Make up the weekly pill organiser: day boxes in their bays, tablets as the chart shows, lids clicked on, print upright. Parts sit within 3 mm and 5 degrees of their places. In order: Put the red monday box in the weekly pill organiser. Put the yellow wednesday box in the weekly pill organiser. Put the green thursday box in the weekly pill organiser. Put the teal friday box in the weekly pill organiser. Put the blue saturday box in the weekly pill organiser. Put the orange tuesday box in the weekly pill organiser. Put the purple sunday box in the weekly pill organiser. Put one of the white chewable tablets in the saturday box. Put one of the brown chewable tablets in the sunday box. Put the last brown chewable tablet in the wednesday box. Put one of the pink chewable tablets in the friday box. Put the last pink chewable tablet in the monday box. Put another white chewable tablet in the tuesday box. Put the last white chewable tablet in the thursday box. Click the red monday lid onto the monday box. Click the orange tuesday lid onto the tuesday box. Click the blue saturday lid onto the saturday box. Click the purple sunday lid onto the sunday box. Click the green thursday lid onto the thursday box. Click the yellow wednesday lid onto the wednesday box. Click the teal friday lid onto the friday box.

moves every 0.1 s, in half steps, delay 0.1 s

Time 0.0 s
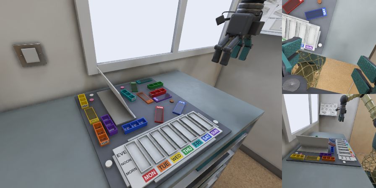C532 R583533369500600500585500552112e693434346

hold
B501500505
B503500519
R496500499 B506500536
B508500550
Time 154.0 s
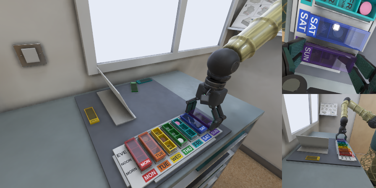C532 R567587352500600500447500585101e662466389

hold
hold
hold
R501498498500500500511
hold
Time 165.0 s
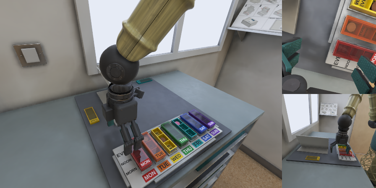C532 R486581325501600500553500415112e564433315

R408504553
R415504564e466556542
R424506575
R432508584
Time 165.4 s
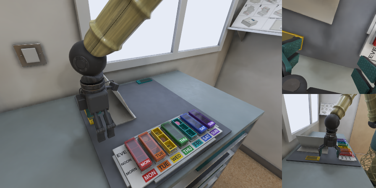C532 R467582338501600500553500415112e556445322

R441510588
R448512586e479558548
R463516572
R478518550
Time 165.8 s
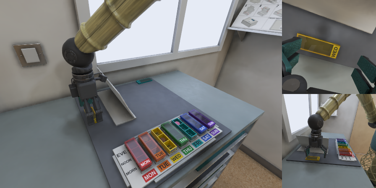C532 R456585356501600500553499415112e551458332

R490510524
hold
hold
hold
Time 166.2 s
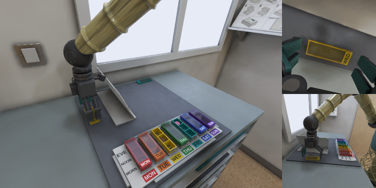C532 R455586359500600500553500415112e550460333

R500500500
hold
R500506500
R502518501
R500524500498498499500
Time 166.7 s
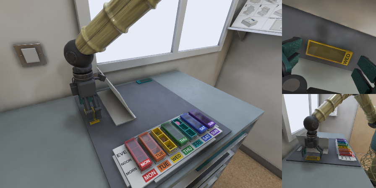C532 R455587359500600500552501415112e549461333

R500524500
R500516500500500500500
hold
hold
